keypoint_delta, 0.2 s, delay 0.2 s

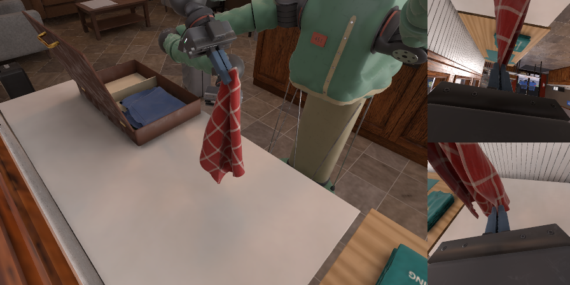R 15 474 598, -22 45 -86, -97 3 26, 2. L 36 280 528, 45 64 -62, 80 1 59, 2. Base. Camera 736, 1 67 74, 100 -1 0

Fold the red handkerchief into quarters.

R469483501533521510541520501 L511496474480534529488534534 B500500500
